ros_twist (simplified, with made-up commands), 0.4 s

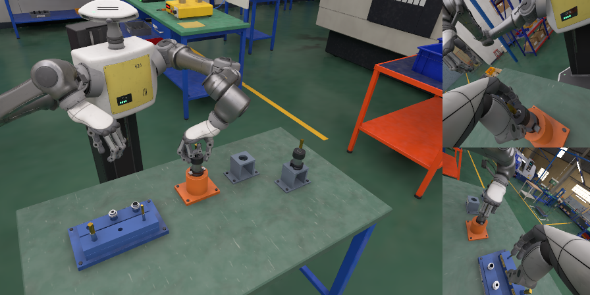R 548 -353 252, -1 0 -100, 92 39 -1, 30, tips 15 28 134, 25 74 135, 7 74 135, -11 74 131. L 641 -111 151, 0 0 -100, 65 76 0, 37, tips 14 -22 134, 26 -76 135, 7 -76 135, -11 -45 63. Base. Camera 1234 -668 774, -54 61 -58, 73 68 4

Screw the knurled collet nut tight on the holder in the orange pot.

right_twist: {linear: {x: -0.001, y: 0.005, z: 0.002}, angular: {x: 0.00, y: 0.00, z: 0.00}}
right_gripper: {position: 0.030}
right_thumb: {thumb_x: 0.000, thumb_y: 0.000, thumb_z: 0.000}
right_index: {index_x: 0.000, index_y: 0.000, index_z: 0.000}
right_middle: {middle_x: 0.000, middle_y: 0.000, middle_z: 0.000}
right_ring: {ring_x: 0.000, ring_y: 0.000, ring_z: 0.000}
left_twist: {linear: {x: -0.001, y: 0.004, z: 0.002}, angular: {x: 0.01, y: -0.01, z: 1.85}}
left_gripper: {position: 0.046}
left_thumb: {thumb_x: -0.003, thumb_y: 0.015, thumb_z: 0.000}
left_index: {index_x: -0.001, index_y: -0.017, index_z: 0.001}
left_middle: {middle_x: 0.000, middle_y: -0.019, middle_z: 0.000}
left_ring: {ring_x: 0.000, ring_y: 0.002, ring_z: 0.005}
cmd_vel: {linear: {x: 0.000, y: 0.000}, angular: {z: 0.000}}
